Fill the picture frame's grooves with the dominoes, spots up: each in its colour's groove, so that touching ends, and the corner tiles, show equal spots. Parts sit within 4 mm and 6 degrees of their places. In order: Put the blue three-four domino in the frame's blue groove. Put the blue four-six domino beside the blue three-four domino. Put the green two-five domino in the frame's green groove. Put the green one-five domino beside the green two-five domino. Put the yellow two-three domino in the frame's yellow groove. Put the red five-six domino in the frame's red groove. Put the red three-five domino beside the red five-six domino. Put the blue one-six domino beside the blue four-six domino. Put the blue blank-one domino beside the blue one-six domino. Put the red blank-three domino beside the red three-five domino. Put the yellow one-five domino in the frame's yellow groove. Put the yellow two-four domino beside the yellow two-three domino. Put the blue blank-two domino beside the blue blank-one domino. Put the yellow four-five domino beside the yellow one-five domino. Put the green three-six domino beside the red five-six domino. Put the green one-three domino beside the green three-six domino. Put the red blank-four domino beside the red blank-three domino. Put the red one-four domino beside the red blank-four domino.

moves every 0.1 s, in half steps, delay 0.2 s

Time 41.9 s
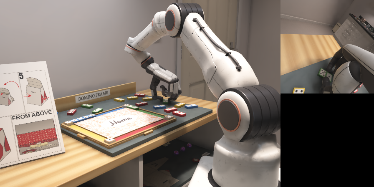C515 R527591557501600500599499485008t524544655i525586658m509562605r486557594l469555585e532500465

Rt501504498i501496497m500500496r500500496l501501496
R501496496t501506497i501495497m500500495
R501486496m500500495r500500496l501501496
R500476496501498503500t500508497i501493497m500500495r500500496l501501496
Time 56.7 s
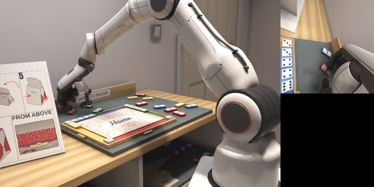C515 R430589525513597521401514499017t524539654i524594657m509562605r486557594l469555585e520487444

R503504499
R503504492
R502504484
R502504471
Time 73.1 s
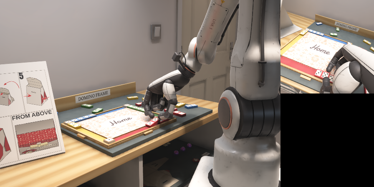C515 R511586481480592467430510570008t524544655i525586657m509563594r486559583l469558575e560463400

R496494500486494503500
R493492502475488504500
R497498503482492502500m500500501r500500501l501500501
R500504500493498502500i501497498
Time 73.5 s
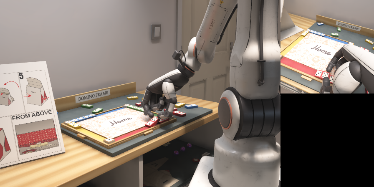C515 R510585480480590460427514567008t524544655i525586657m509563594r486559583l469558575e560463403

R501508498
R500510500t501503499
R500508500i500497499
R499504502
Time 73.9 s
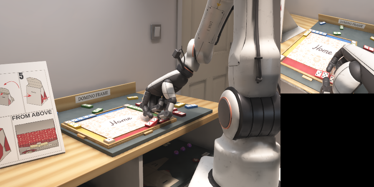C515 R510586480481587455426517565008t524544655i526586656m509563595r486560584l470558576e559464409

R497504501
R497504501
R502502501505500504500
R504502500510500508500
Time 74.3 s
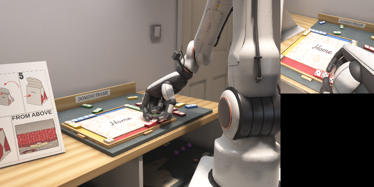C515 R509588481481587454426517565008t524544655i525585657m509563595r486560584l470558576e559464411

R505502498509500510500
R505500498509500510500
R504500500
Rt500504498
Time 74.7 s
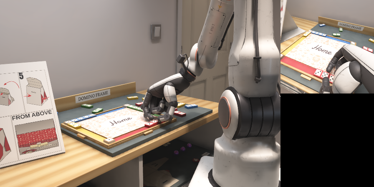C515 R510588481475588460425509565008t524544655i525585657m509563595r486560584l470558576e559464410

hold
R500500500
hold
hold
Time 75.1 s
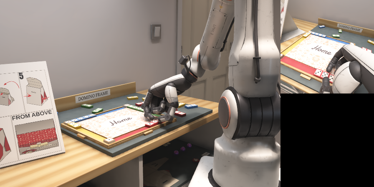C515 R510588481474588461425507565008t524544655i525585657m509563595r486560584l470558576e560464409

R500494500
R500488500
R501482498
R501480498
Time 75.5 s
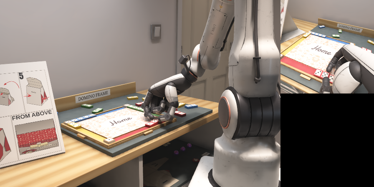C515 R510587481474588461425507565008t524544655i525586657m509563595r486560584l470558576e560464409

R500484500
hold
hold
hold
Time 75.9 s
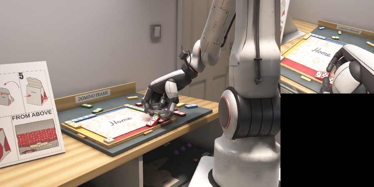C515 R510584481474588461425507566008t524544655i525586657m509563595r486560584l470558576e560464407

R493496495494502493500
R488494491487502489500
R489498494491502490500
R497504497t500504498i501496498m500500499r500500499
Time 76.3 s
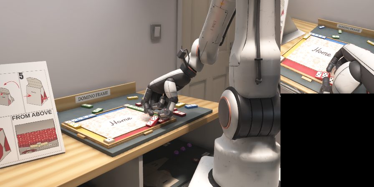C515 R510584480477588458426511566008t524544655i525586657m509563595r486560584l470558576e560464406

R501508498i501497499m500500498r500500498l500500499
R500510500t500503499m500500499r500500499
R499508502
R499504502m500500501r500500501l501500501
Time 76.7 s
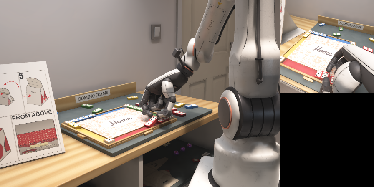C515 R509585480479587456426516566008t524545655i525586657m509563593r486560583l469558576e559464407

R499502502
R499502502502500501500
R502502501505500504500
R504502500508500507500
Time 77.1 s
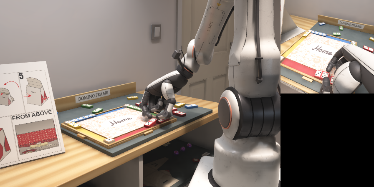C515 R509586480479587456426515566008t524544655i526586657m509563594r486560584l470558576e559464408

R505502498509500510500
R504502495509500510500
R503500497
R503500499501500503500
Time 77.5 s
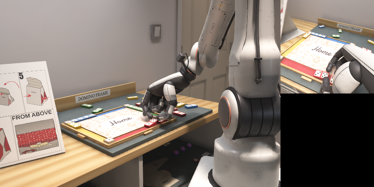C515 R509587481474588461426507566008t524544655i526585657m509563594r486560584l470558576e559464408

R502500501
hold
Rm500500501
hold
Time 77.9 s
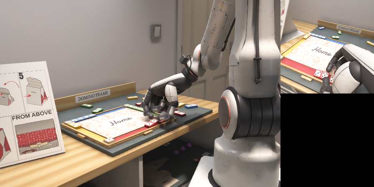C515 R510587481472588463426505567008t524544655i526585657m509563594r486560584l470558576e560464407

hold
R500494500
R500488500
R501482498
R501480498
R500486500
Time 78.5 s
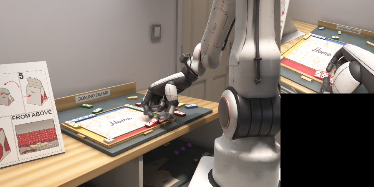C515 R510586481472588463426505567008t524544655i526585657m509563595r486560584l470558576e560464406

hold
hold
hold
hold
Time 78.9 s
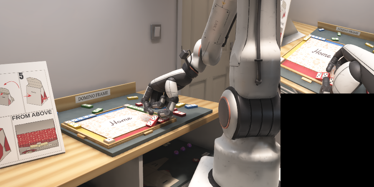C515 R510583481472589463426505567008t524544655i526585657m509563595r486560584l470558576e560464404

R493498495493502491500
R489496496485504484500
R491500497489504490500
R496506499t501504498i500496498m500500499r500500499
